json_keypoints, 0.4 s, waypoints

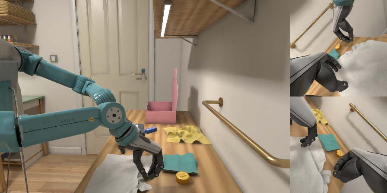R 683 -77 53, 0 0 -100, 96 30 0, 2, tips 15 39 123, 21 56 125, 4 56 124. L 613 58 48, 2 0 -100, -97 24 -2, 44, tips 15 -18 125, 21 -76 125, 4 -76 125. Base. Camera 704 -545 378, -6 98 -19, 100 6 0
{"right": {"points": [683.3, -77.2, 173.4, 672.6, -80.7, 53.4, 693.7, -74.1, 53.4], "thumb": [15.1, 39.4, 123.1], "index": [20.9, 56.4, 124.6], "middle": [4.2, 56.5, 124.5]}, "left": {"points": [611.4, 58.1, 168.4, 582.5, 66.0, 47.9, 644.3, 50.9, 48.9], "thumb": [14.9, -17.7, 124.5], "index": [21.2, -76.3, 125.5], "middle": [4.4, -76.4, 125.3]}, "base": [0.0, 0.0, 0.000]}

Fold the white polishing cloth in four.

{"right": {"points": [685.2, -75.3, 145.1, 672.6, -79.4, 25.1, 697.5, -71.6, 25.0], "thumb": [15.2, 36.3, 124.5], "index": [20.8, 57.3, 125.4], "middle": [4.2, 57.9, 125.3]}, "left": {"points": [606.5, 51.4, 143.5, 577.6, 59.6, 23.0, 639.5, 43.9, 24.0], "thumb": [15.0, -17.7, 124.5], "index": [21.2, -76.4, 125.5], "middle": [4.4, -76.4, 125.2]}}
